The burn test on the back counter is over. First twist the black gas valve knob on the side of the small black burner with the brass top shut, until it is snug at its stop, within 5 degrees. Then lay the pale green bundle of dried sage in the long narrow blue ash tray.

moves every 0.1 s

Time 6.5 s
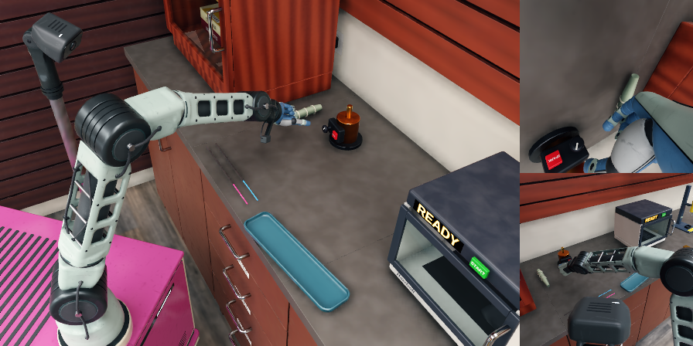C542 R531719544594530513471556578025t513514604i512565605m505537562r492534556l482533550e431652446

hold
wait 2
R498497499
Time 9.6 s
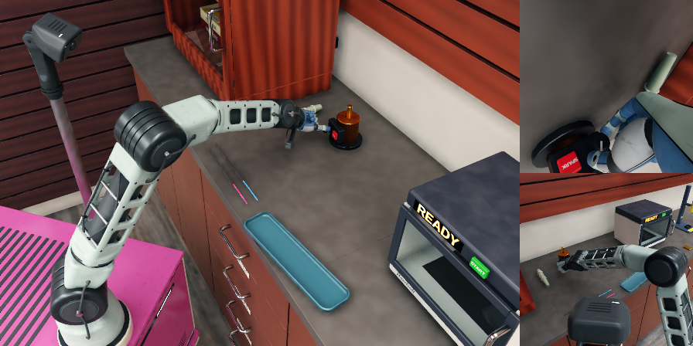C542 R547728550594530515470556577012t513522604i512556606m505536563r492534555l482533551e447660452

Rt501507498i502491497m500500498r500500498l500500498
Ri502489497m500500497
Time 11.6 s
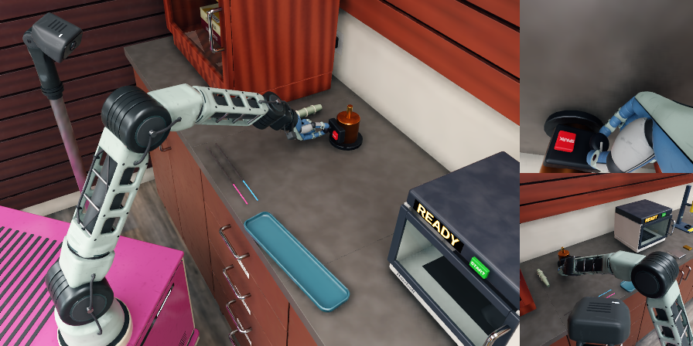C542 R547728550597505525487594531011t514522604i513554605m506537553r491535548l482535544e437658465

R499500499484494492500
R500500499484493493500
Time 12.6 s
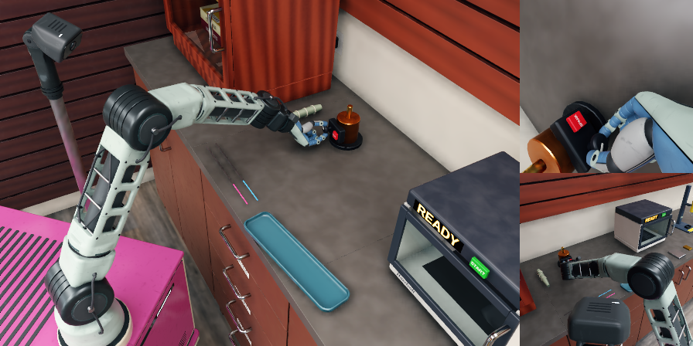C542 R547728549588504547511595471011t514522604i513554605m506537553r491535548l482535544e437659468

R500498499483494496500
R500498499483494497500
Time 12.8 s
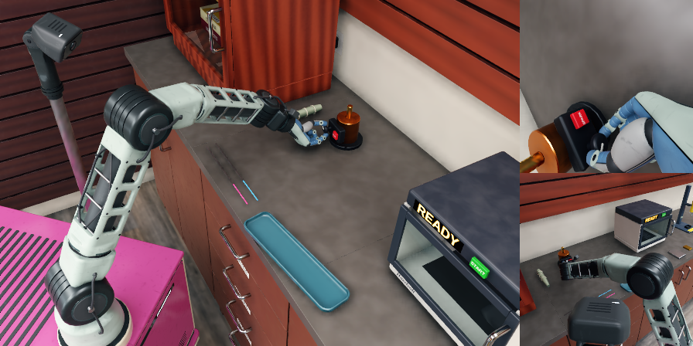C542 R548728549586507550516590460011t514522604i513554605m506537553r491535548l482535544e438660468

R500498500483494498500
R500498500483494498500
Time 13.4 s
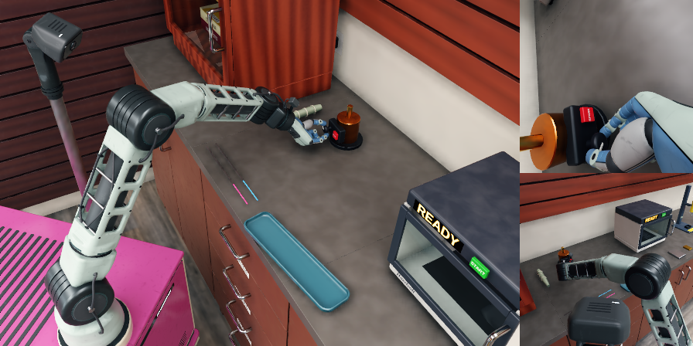C542 R547728549582518554525574438011t515522605i512555606m506537553r491536548l482535544e438661469

Rt500497500i501502500r500499500
Rt500496500i501503500
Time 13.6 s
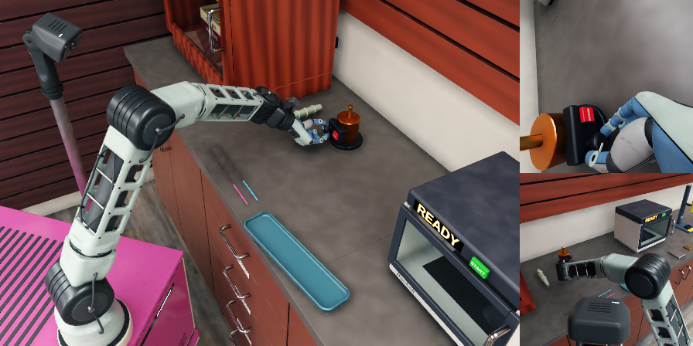C542 R548728549582518554524574438014t515520605i513556606m506537553r491535548l482535544e438661469

Rt500495500i501504500
Rt499496500i500506500m500499504r500500503l500500502
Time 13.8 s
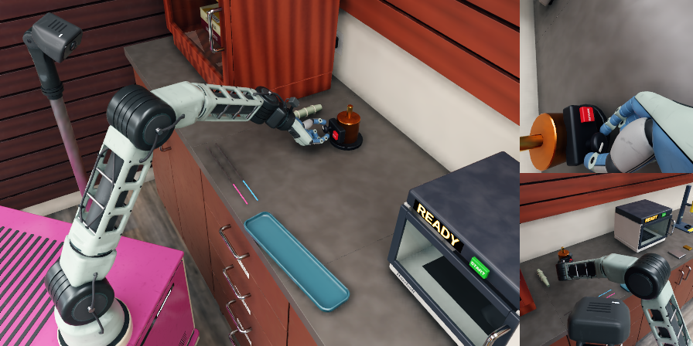C542 R548728549582518554524574438018t515518605i514558606m506537553r491535548l482535544e439661469

Rt498498500m500499506l500500503
Rm500499506l500499502
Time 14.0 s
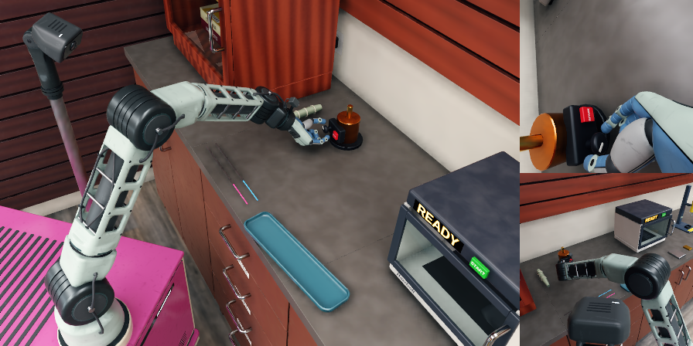C542 R548728549582518554524574438020t514516605i513562606m506536558r491534550l482535546e439661469

Rm500500505r500499504l500499502
Rr500499504l501498503
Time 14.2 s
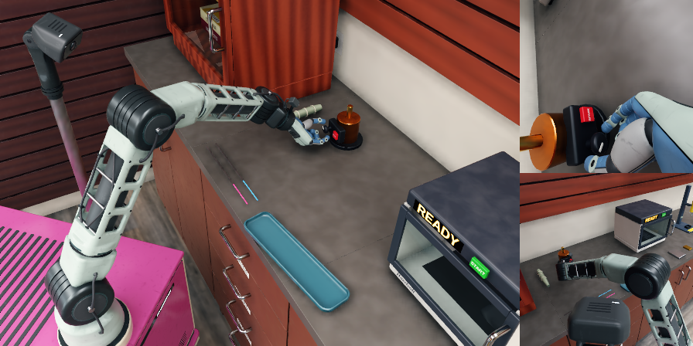C542 R548728549582518554524574438021t513516605i513562606m506536561r491534552l481534547e439661469

Ri499500500r500500504
Rm500500501r500500502l501499502
Rl500500501
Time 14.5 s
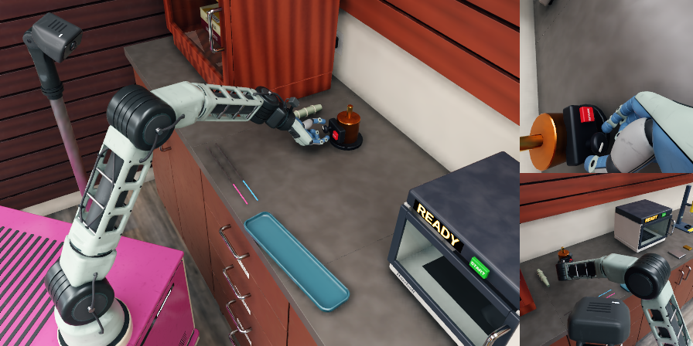C542 R548728549582518554524574438021t513516605i512562606m506536562r491534555l482533549e439661469

Rl500500501
hold
R497498499
R494497498t499498500i500501500
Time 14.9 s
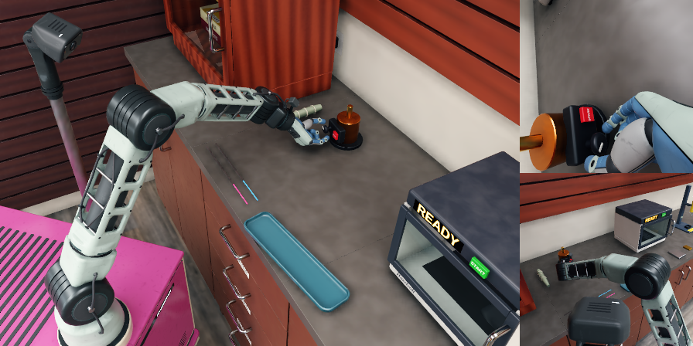C542 R547728549582518554524574438021t513516605i512563606m506536562r492534555l482532550e438661469

R489495497501502501500
R486494496503504502500t500497500i500503500
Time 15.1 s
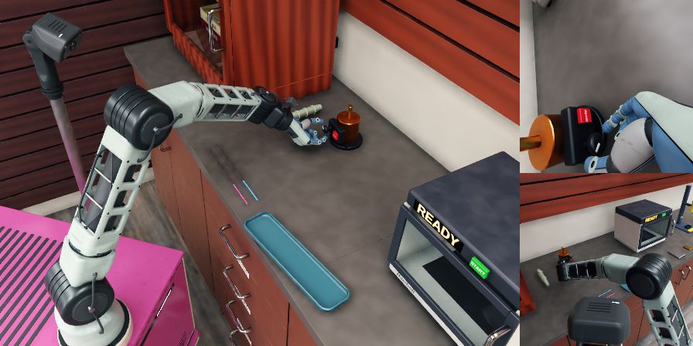C542 R545728548583519553523575438022t512515605i512563606m506536562r492534555l482532550e437660468

R485491498507508503500
R486490501511512505500t500498500
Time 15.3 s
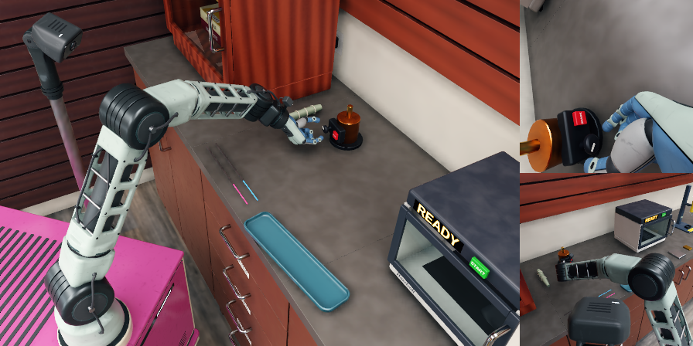C542 R543726547584518551520577439024t512514605i512564606m506536562r492534555l482532550e435659468

R488490505514517508500t500498500i500502500
R491489508517520509500t500497500i500503500
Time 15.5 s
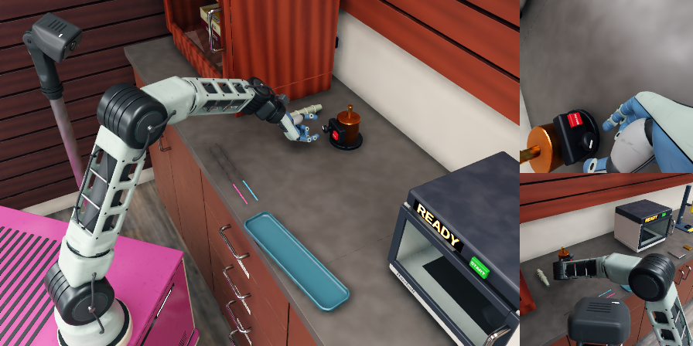C542 R540724548589519541506585448026t513513605i512566606m506536562r492534555l482532550e435658468

R492489511518522510500
R493490512518522511500t500497500i500503500
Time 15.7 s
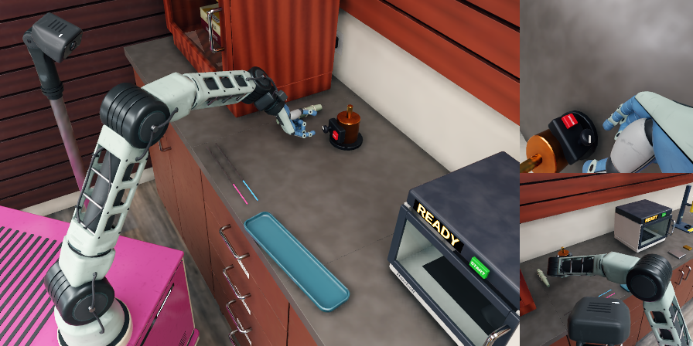C542 R538722550594521528491591460028t512511605i512568606m506536562r492534555l482532550e436660470

R493490513518521511500
R493490514519521512500t500497500i500503500
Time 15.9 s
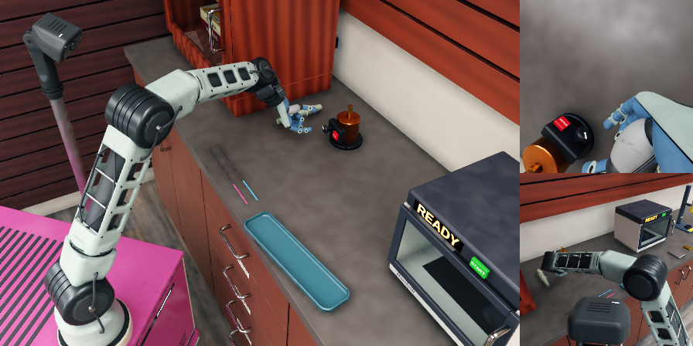C542 R537720552595527516477594475031t512510605i512569606m506536562r492534555l482532550e438661472

R494491514519521513500
R495491513518520513500t500497500i500503500
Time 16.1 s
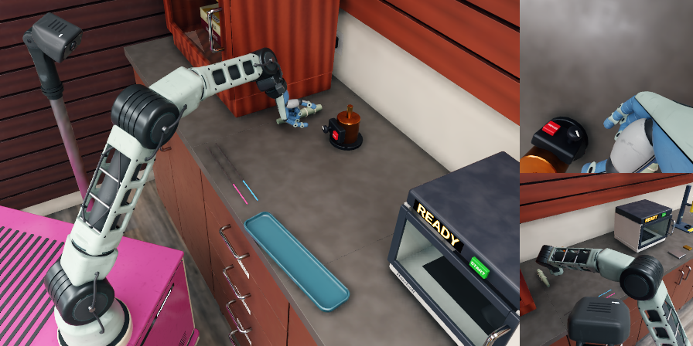C542 R535719555593535505465593494033t512508605i512571606m506536562r492534555l482532550e440663474

R495491514518520513500
R495491514518520514500t500497500i500503500
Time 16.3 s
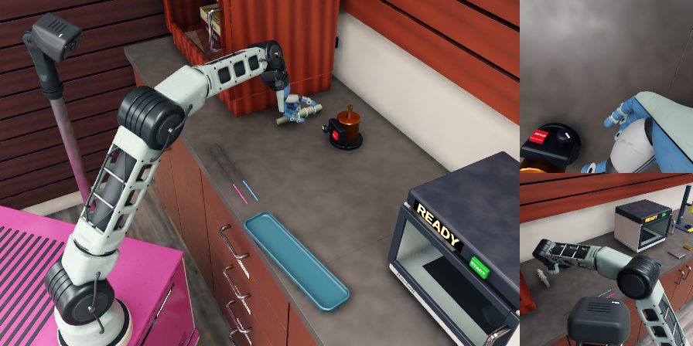C542 R534717558589545496456589512035t512507605i512572606m506536562r492534555l482532550e443666475

R496491514519519515500
R496491514519518515500t500498500
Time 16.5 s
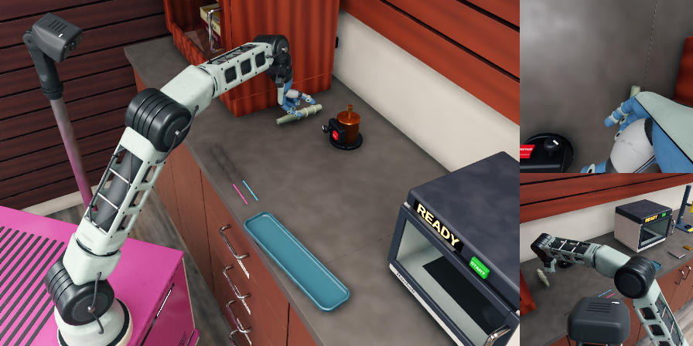C542 R533716560584553492450583526037t512506605i512573606m506536562r492534555l482532550e446668476

R496492514519517516500
R496493514518516518500
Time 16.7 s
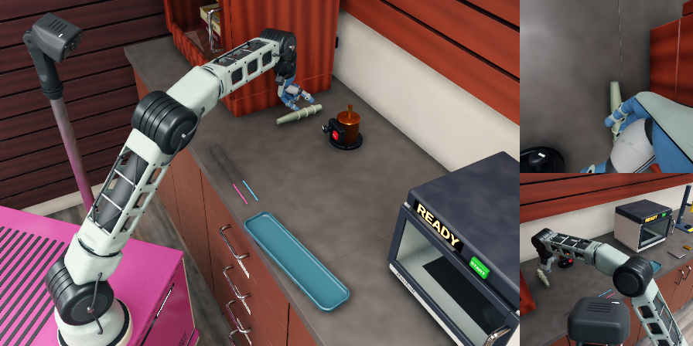C542 R532715564573568489445568549038t512505605i512574606m506536562r492534555l482532550e450670477

R497493515518516518500
R497495515519515519500
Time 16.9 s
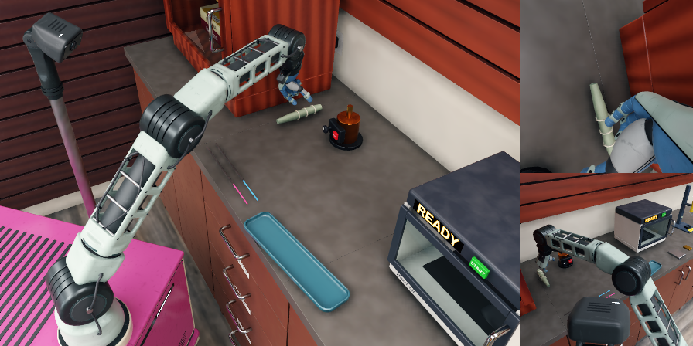C542 R531714567561579490443552564038t512505605i512574606m506536562r492534555l482532550e454673477

R497496514519513519500
R498498513518512520500
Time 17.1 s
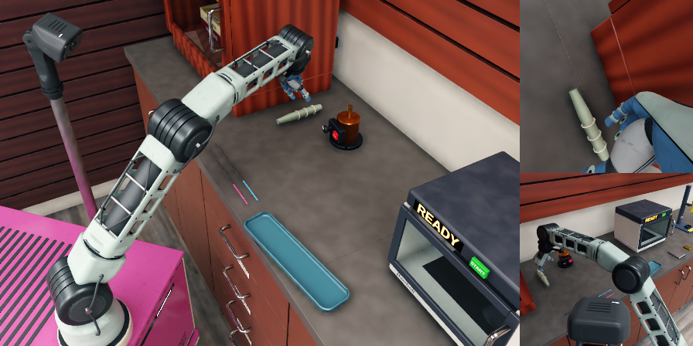C542 R530714571548588496444534575038t512505605i512574606m506536562r492534555l482532550e457675476

R499500511516510519500
R500503508514507515500
